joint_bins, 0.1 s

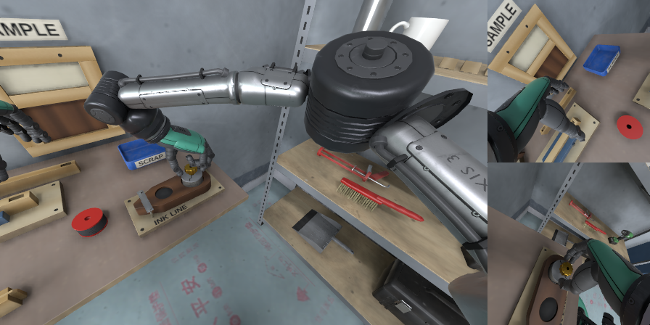R joints 124 -1 -109 71 89 -106 137, 572 3 81, -1 0 -100, 30 -95 -1, 41, tips 15 19 124, 24 74 125, 7 75 126, -10 41 66, -22 39 60. L joints 99 71 -65 110 72 -78 37, 575 301 157, 0 0 -100, -100 2 0, 96, tips 15 12 123, 21 -106 124, 4 -106 125, -13 -107 122, -28 -104 102. Torso joints 131. Base. Camera 215 -22 392, 73 -23 -64, -24 -97 7

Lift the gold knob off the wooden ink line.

128 129 128 129 128 129 127 108 128 128 128 128 128 128 128 128 128 128 128 128 128 128 128 128 128 128 128 128 128 128 255 128 128 128 128 128 128 128 128 128 128 128 128 128 128 128 128 128 128 128
